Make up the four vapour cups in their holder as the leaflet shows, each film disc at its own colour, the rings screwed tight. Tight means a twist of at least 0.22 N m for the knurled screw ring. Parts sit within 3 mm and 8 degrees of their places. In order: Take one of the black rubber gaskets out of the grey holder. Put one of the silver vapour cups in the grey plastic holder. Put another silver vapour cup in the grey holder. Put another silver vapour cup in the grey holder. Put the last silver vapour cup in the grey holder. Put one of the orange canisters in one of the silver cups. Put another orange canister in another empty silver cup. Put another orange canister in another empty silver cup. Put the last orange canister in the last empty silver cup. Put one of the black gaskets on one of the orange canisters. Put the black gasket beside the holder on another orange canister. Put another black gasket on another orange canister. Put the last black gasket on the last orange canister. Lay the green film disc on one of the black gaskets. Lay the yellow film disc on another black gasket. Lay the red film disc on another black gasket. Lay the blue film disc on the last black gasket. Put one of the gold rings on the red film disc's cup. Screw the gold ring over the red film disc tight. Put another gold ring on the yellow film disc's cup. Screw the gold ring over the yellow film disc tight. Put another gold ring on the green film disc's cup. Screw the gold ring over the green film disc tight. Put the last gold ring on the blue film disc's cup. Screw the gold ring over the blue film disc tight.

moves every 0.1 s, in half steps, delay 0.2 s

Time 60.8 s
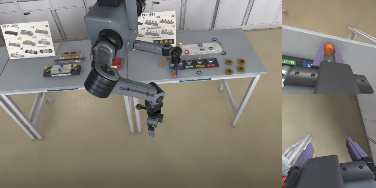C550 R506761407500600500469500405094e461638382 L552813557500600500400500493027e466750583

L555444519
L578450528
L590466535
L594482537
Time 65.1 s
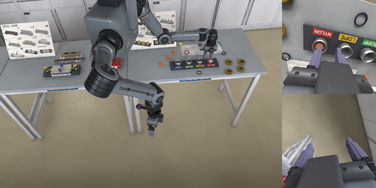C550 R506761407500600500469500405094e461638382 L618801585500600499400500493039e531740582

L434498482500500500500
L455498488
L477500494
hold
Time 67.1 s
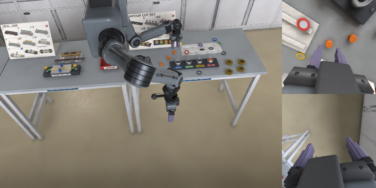C550 R529761429500600500502500400094e494638391 L560800623500600499408500461039e477749590

hold
hold
L495514503
L490530507
L492548506
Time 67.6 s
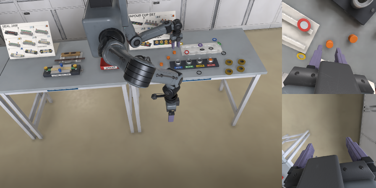C550 R529761429500600500502500400094e494638390 L560800623500600499408500461039e477749590

L495556503
L498544501
L498526501
L501512502
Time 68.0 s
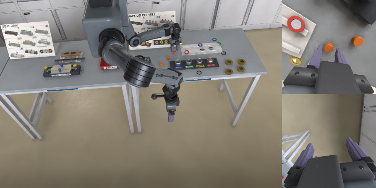C550 R529761429500600500502500400094e494638390 L559811624500600499408499461039e475750592

L500504500
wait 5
L502500499
hold
hold
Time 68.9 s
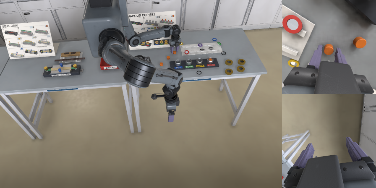C550 R529761429500600500502500400094e494638390 L559813624500600499408500461039e475750593

hold
L500500500500500500484
hold
hold
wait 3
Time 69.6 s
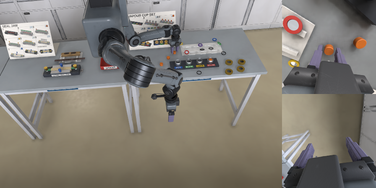C550 R529761429500600500502500400094e494638390 L559813624500600499408500461031e475750593

L500496500
L502480496500500500494
L508460487
L523448467
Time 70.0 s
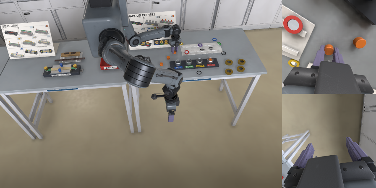C550 R529761429500600500502500400094e494638390 L559812624500600499408500461027e475750593

L538446443
L548458426
L553474419
L553486416
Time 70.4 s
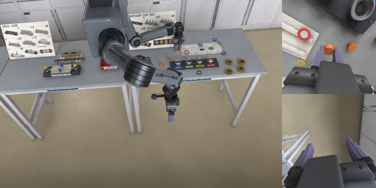C550 R529761429500600500502500400094e494638391 L565801615500600499408500461027e478749590

L553492416
L552496421
L545498429
L535500446
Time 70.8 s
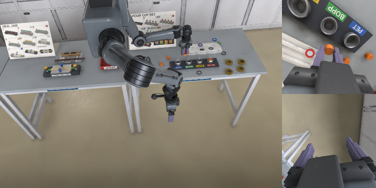C550 R529761429500600500502500400094e494638391 L577799597500600500408500461027e486746587

L523500464
L512500482
hold
hold
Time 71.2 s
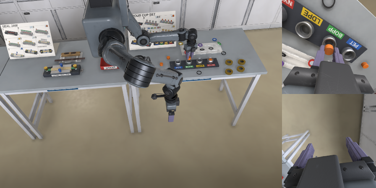C550 R529761429500600500502500400094e494638391 L584798587500600499408500461027e494743585

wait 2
L498508501
L498520501
L498528501
L500530500
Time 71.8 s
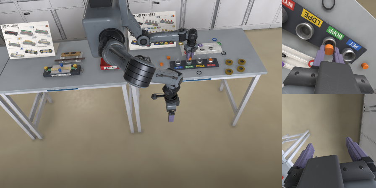C550 R529761429500600500502500400094e494638390 L584799586500600499408500461027e494743585

L500522500
L500512500
L500506500
hold
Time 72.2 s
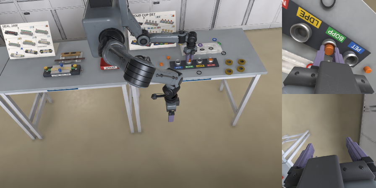C550 R529761429500600500502500400094e494638390 L584805587500600499408500461027e494743586

hold
hold
L500500500498500501514
L500500500498500501512
hold
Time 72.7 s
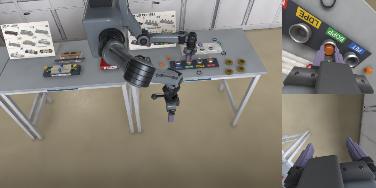C550 R529761429500600500502500400094e494638390 L584806587500600499408500461027e494743586

hold
hold
hold
hold
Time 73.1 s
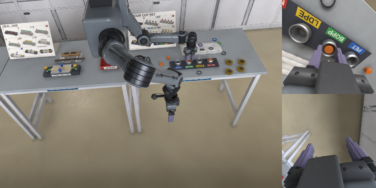C550 R529761429500600500502500400094e494638390 L584806587499600499408499461039e494743586

hold
L486488500
L467478502
L439480504
L419488506
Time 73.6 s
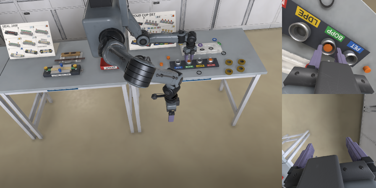C550 R529761429500600500502500400094e494638390 L582804587500600499408499461039e493744586

L407496507
L406500506
L407500504
L407502507503500500500
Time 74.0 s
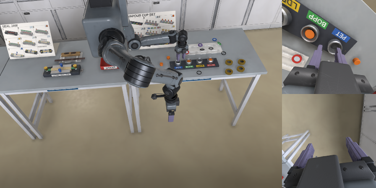C550 R529761429500600500502500400094e494638390 L564801588500600499408499461039e477750583

L407506507
L409508506
L416512506
L426516506
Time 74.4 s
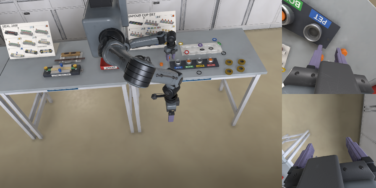C550 R529761429500600500502500400094e494638390 L544802589500600500408500461039e457752581

L446520504
L470522502
L488514501
hold
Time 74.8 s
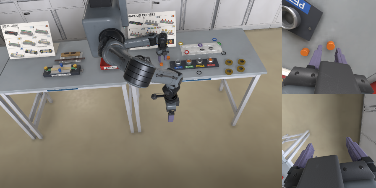C550 R529761429500600500502500400094e494638390 L529806589500600500408500461039e441751579

hold
L499516498
L499530498
L498528501
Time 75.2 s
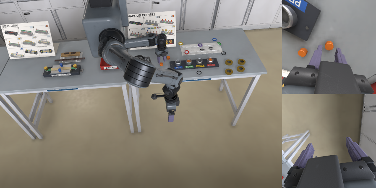C550 R529761429500600500502500400094e494638390 L528808589500600500408500461039e439751580

L500520500
L500512500
hold
hold
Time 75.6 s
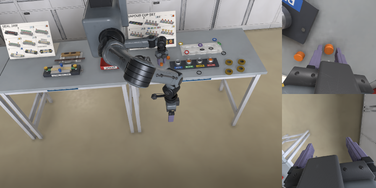C550 R529761429500600500502500400094e494638390 L528813589500600500408500461039e439751581

hold
L500500500500500500484
hold
hold
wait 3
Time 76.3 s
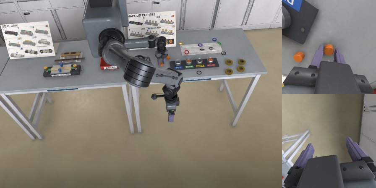C550 R529761429500600500502500400094e494638390 L528813589500600500408500461027e439751581

L504488499500500500494
L509470499
L527454496
L553446495
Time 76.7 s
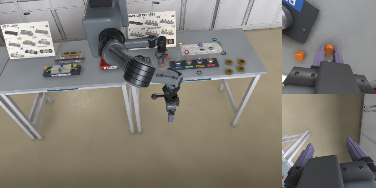C550 R529761429500600500502500400094e494638390 L529811589500600500408500461027e439751581

L577450492
L591466490
L593480490
L589488491
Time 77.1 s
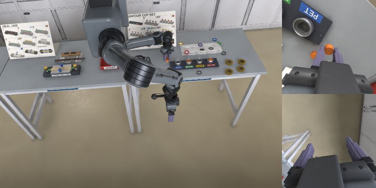C550 R529761429500600500502500400094e494638390 L542801588500600500408500461027e450752579

L575494491
L553498495
L529500496
hold
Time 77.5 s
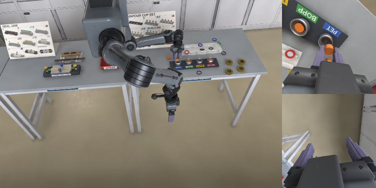C550 R529761429500600500502500400094e494638391 L559799586499600500408499461027e469751581

L502500499
hold
hold
L500508500
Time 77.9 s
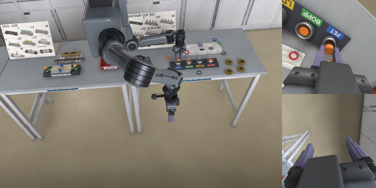C550 R529761429500600500502500400094e494638390 L562799586500600500408500461027e472751582

L498520501
L498528501
L499530498
L499524498
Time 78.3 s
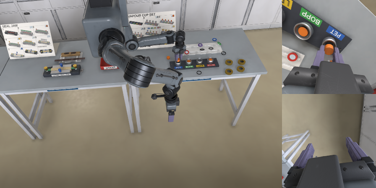C550 R529761429500600500502500400094e494638390 L562801586500600500408500461027e472751582

L500512500
hold
hold
L500500500
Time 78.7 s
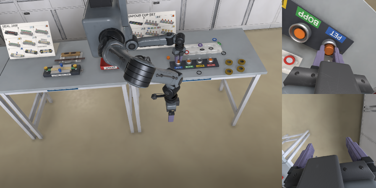C550 R529761429500600500502500400094e494638390 L562806586500600500408500461027e472751583

hold
L500502500500500500515
L500500500500500500512
hold
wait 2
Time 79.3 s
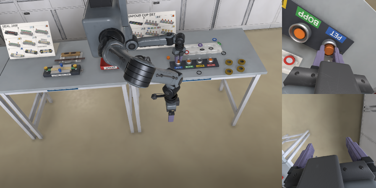C550 R529761429500600500502500400094e494638390 L562806586500600500408500461027e472751584

hold
hold
hold
L490494514
L476488532
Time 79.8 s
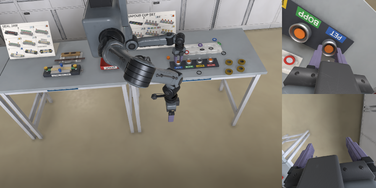C550 R529761429500600500502500400094e494638390 L562806586500600500408500461039e472751583

L458492555
L445498571
L443504575
L450508568
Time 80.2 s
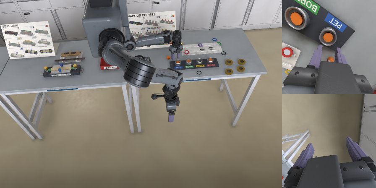C550 R529761429500600500502500400094e494638390 L555804595500600500408500461039e467752583

L463514548
L478516528
L489512513
hold
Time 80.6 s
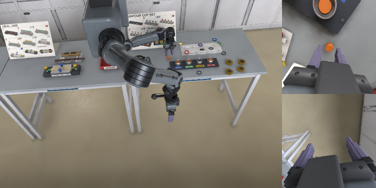C550 R529761429500600500502500400094e494638390 L545806607500600500408500461039e460752582

hold
hold
L500516500
L500530500
L500528500
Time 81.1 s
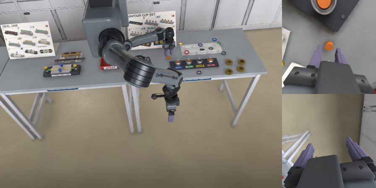C550 R529761429500600500502500400094e494638390 L544807608500600500408500461039e459752582

L500520500
L500510500
hold
hold
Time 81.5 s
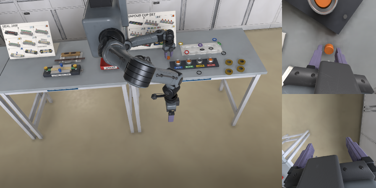C550 R529761429500600500502500400094e494638390 L544813608500600500408500461039e458752584

L500500500500500500484
hold
hold
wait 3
L501496502
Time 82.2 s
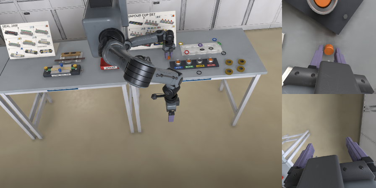C550 R529761429500600500502500400094e494638390 L544813608500600500408500461028e458752585

L506478501500500500494
L514458500
L542444497
L571440496
